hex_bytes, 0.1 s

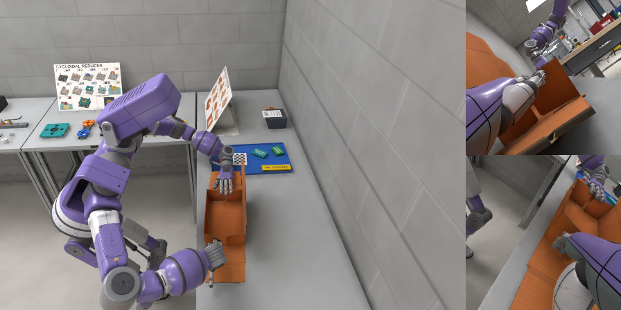R -73 1066 663, 0 100 -9, -2 9 100, 96, tips 15 -36 106, 21 130 107, 4 131 108, -12 130 105. L -37 1095 1067, 2 80 -60, -2 60 80, 31, tips 56 -103 74, 27 -145 96, 4 -153 102, -18 -144 98. Base. Camera 1093, 0 62 78, 100 0 0

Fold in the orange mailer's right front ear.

7D28A57F0800800800000800800800800800800800800800800800800800800800800800800D82800800800800800800800800800800800800800800800
